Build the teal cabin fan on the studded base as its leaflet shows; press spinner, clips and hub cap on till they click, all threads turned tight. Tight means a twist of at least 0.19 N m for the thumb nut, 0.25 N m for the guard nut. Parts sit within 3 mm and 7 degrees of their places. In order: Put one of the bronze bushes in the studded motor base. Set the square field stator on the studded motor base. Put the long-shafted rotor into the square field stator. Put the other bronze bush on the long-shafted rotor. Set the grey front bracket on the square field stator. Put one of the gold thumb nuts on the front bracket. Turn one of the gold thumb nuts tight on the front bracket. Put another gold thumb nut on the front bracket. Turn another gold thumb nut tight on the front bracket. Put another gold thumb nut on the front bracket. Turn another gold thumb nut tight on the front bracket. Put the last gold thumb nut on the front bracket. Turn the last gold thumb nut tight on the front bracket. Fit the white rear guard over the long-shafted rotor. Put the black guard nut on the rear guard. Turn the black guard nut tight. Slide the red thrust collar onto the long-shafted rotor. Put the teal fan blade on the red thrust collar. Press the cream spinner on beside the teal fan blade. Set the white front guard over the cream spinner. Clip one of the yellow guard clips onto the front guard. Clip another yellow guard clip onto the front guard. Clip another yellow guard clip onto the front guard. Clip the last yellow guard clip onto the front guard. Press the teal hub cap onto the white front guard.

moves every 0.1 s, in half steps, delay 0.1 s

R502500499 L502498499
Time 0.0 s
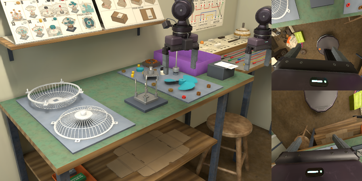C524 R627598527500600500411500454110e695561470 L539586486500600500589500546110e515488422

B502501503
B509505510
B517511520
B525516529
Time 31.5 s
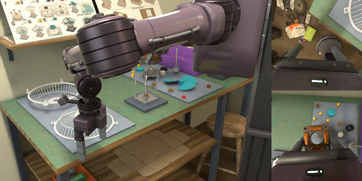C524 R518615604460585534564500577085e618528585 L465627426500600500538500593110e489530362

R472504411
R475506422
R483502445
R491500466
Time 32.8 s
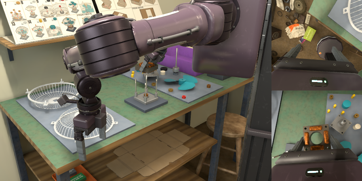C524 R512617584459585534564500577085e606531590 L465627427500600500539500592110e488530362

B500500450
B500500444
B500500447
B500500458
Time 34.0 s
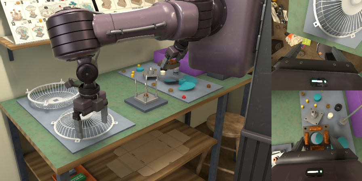C524 R541617596468585542579500561085e635531581 L461627453500600500558500581110e469530385

hold
R495488488
R488482476
R475472457
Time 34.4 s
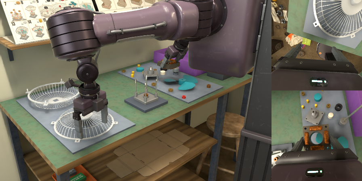C524 R540616595467585542579500561085e634531581 L461627453500600500558500581110e469530385

R463466441
R454462428
R448460420500498500500
R446460415e369496526
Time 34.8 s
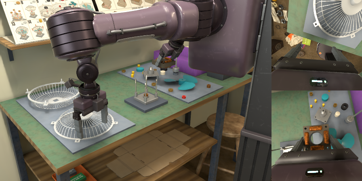C524 R532610582467585542579500561085e622532586 L461627453500600500558500581110e469530385

R446464413502496501500e354470514
R449468410502496501500e344440498
R458472409e345412476
R471478406500498500500e353410453
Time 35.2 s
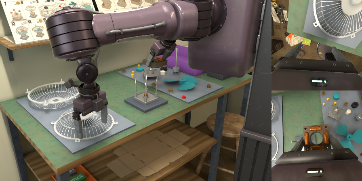C524 R519604563466585541578501563085e591526589 L461627453500600500558500581110e469530385

R486486406502496499500e371424442
R506502414e391442437
R526518431500498500500e416462438
R525520457e446478455
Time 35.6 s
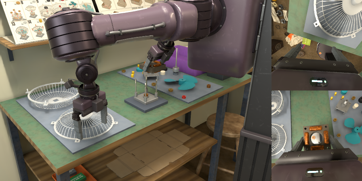C524 R517604543466585541577500564085e561510577 L460627453500600500558500581110e469530385

R516518482e472492475
R509508496e490498491
R504498499e500496500
Re502498501
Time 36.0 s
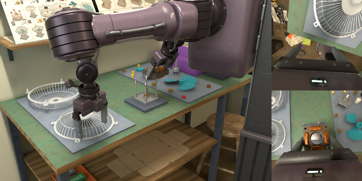C524 R520607540466585540576500565085e553507570 L460627453500600500558500581110e469530385

hold
hold
hold
R506496502
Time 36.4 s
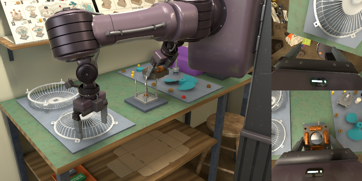C524 R520607539466585540576500565085e553507570 L460627453500600500558500581110e469530385

hold
R506496502
hold
hold
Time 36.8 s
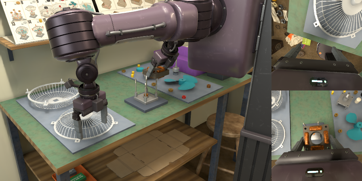C524 R520608540466585540576500565085e553507570 L460627453500600500558500581110e469530385

hold
R491498502e498486493
R479502508501500502500e492474483
R464504515503500503500e490476483
R458506517503500503500e493492490
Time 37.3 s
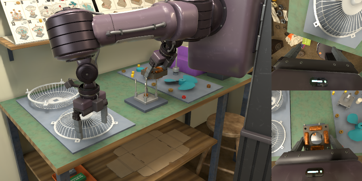C524 R517609541466585541576500565085e552504569 L461627453500600500558500582110e469530385

R467504513e499500498
R483504508501500502500
R495502503
R500502500
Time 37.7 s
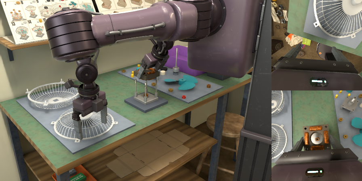C524 R510611544465584542576500564085e551504567 L460627453500600500558500581110e469530385

R502502499
R504502499
R504506499
R504508499
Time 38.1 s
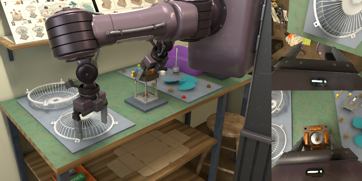C524 R509613544464584542576500565085e550505567 L460627453500600500558500581110e469530385

R504508499
R502506499
hold
R504496499
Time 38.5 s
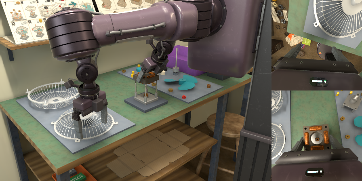C524 R509616544465584542576500565085e549507567 L460627453500600500558500581110e469530385

hold
hold
R502504499
R502516501
R504532501
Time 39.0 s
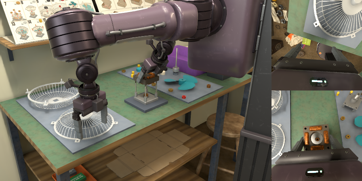C524 R509617544464584542576500564085e549508567 L461627453500600500558500581110e469530385

R504546499
R502548499e487550500
R504542499e499552510
R504528499e502538509
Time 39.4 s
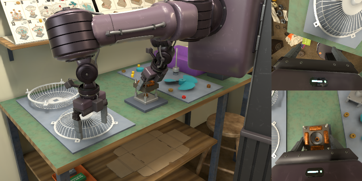C524 R509627544465584542576500565085e546517567 L460627453500600500558500581110e469530385

R504514499e498518501
hold
hold
hold
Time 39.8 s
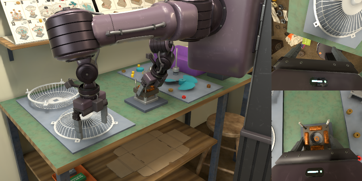C524 R509632544465584542576500564085e546522567 L461627453500600500558500581110e469530385

R502500501500500500510
R502500501500500500508
hold
hold
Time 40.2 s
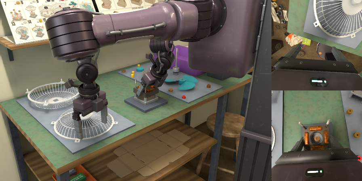C524 R509632544465584542576500565085e546522568 L461627453500600500558500581110e469530385

R504498501
R504486501
R504468501
R504442499
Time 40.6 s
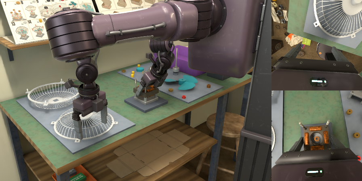C524 R509631544465584542576500565093e547521568 L460627453500600500558500582110e469530385

R501422504500500500460
R495418526495500496460
R490424549490500493460
R489438574486498490460e600452550
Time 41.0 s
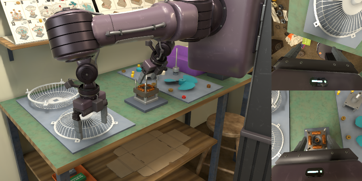C524 R509616546466585541576500565064e554511572 L460627453500600500558500581110e469530385

R495450588485496487469e606468545
R504454593485492487500e607486540
R515458592487488488500e608512538
R530462590487488488500e600520529
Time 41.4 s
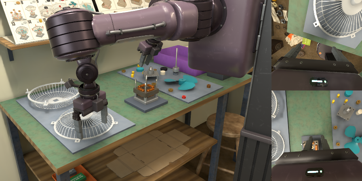C524 R507604565473591530574500567022e578503582 L461627453500600500558500581110e469530385

R545464590487488486500
R554466587487486486500
R559472582487486486500
R564474581487488486500
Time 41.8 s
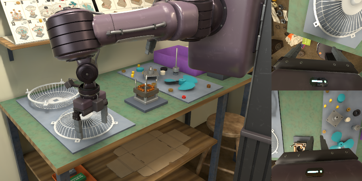C524 R516596585480596518567500574022e599506587 L461627453500600500558500581110e469530385

R568476580490488485500e537496496
R571480577490488485500
R573484578490488485500
R575492580490486483500
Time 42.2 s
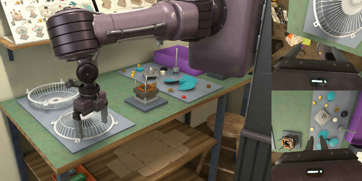C524 R531590603490599507560501580022e610507586 L461627453500600500558500581110e469530385

R573496580492486485500
R568504580496488491500
R564512581499490496500e498502501
R557524575e493504502
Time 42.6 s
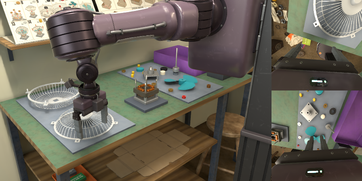C524 R547590621499600500552501586022e612508586 L461627453500600500558500581110e469530385

R546532563e488510505
R530534540
R513526518
R505512504
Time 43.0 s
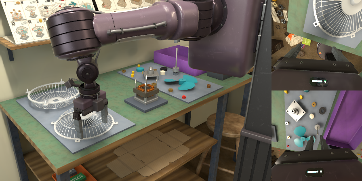C524 R557597635500600499550501587022e611510587 L461627453500600500558500581110e469529385

hold
R501498496
hold
hold
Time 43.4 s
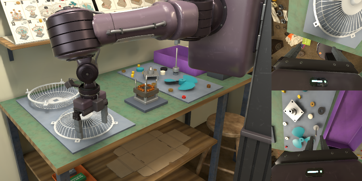C524 R557598636500600500550500587022e611511587 L461627453500600500558500581110e469529385

hold
R499498496
hold
hold
R501498496
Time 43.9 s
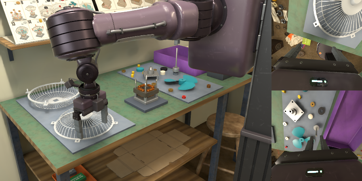C524 R557599635500600500550500587022e611511587 L461627453500600500558500581110e469529385

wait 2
R502510494
R502528492e499522504
R504548495e494530507
R503560497e490534507
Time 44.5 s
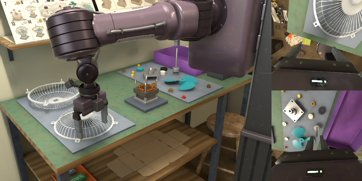C524 R557602635500600500550500587022e611513587 L461627453500600500558500581110e469530385

R501560498e488532507
R503554497e490532505
R503538497e491522504
R503526497e495518503
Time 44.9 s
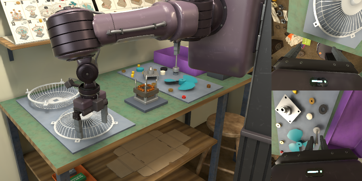C524 R557615635500600500550500587022e610520589 L461627453500600500558500581110e469530385

R501512498
hold
hold
R501498498500500500478
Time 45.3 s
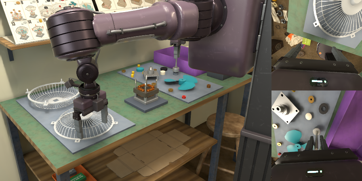C524 R557619635500600500550500587022e610522589 L461627453500600500558500581110e469530385

hold
R501498496
hold
hold
hold
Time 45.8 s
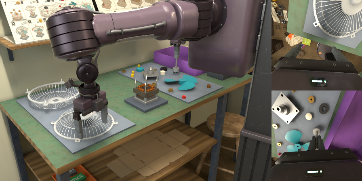C524 R557619635500600500550500587008e610522589 L461627453500600500558500581110e469530385

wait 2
R501484498
R500470494
R492454479
R481444457
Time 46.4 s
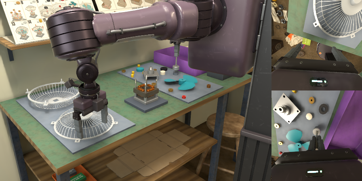C524 R557615634500600500550500587008e610522589 L461627453500600500558500581110e469530385

R468442437
R461448420
R457456412
R455460410500498500500e485482500
